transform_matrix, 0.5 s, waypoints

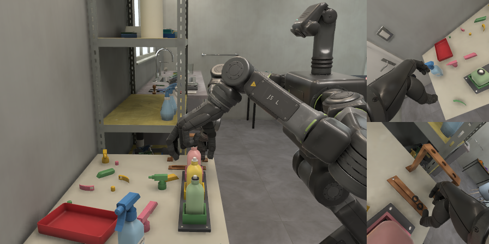R 397 -243 53, 0 0 -100, 26 -97 0, 22, tips 17 21 107, 17 73 107, 6 43 74, -10 40 66, -21 39 60. L 430 328 292, 0 0 -100, -100 0 0, 68, tips 15 -5 124, 24 -88 125, 6 -89 125, -10 -40 66, -22 -39 59. Base. Camera 436 1033 564, 3 -96 -26, -100 -3 0
right matrix: 0.966 0.258 -0.001 0.397 0.258 -0.966 0.002 -0.243 -0.001 -0.002 -1.000 0.053; gripper: 0.022; thumb: 0.017 0.021 0.107; index: 0.017 0.073 0.107; middle: 0.006 0.043 0.074; ring: -0.010 0.040 0.066; little: -0.021 0.039 0.060
left matrix: 0.004 -1.000 0.002 0.430 -1.000 -0.004 -0.005 0.328 0.005 -0.001 -1.000 0.292; gripper: 0.068; thumb: 0.015 -0.005 0.124; index: 0.024 -0.088 0.125; middle: 0.006 -0.089 0.125; ring: -0.010 -0.040 0.066; little: -0.022 -0.039 0.059
base: 0.000 0.000 0.000

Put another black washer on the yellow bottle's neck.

right matrix: 0.968 0.252 0.001 0.397 0.252 -0.968 -0.001 -0.242 0.000 0.001 -1.000 0.008; gripper: 0.019; thumb: 0.017 0.022 0.107; index: 0.017 0.071 0.107; middle: 0.006 0.043 0.073; little: -0.021 0.039 0.059
left matrix: 0.004 -1.000 0.001 0.429 -1.000 -0.004 -0.004 0.328 0.004 -0.001 -1.000 0.292; thumb: 0.015 -0.006 0.124; little: -0.021 -0.039 0.059
